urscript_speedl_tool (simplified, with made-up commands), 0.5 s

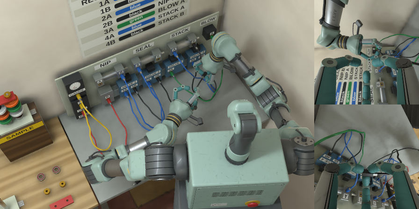R 193 1526 1044, -21 98 5, -75 -13 -64, 15, tips 0 -16 130, 12 5 131, -15 7 131. L 138 1461 934, 51 0 86, 40 88 -24, 29, tips 0 22 132, 20 -11 133, -19 -11 132. Base. Camera 1761, -1 86 51, 100 1 0

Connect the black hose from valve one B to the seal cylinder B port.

right: speedl(in_tool([-0.001, -0.001, -0.002, -0.01, -0.01, -0.01]), a=5)
right: rq_move(255)
right: set_thumb([0.000, -0.002, 0.003])
right: set_index([0.000, 0.000, 0.000])
right: set_middle([0.001, -0.001, -0.002])
left: speedl(in_tool([0.000, 0.000, 0.001, 0.00, 0.00, 0.00]), a=5)
left: rq_move(202)
left: set_thumb([0.000, 0.000, 0.000])
left: set_index([0.000, 0.000, 0.000])
left: set_middle([0.000, 0.000, 0.000])
set_base([0.000, 0.000, 0.000])
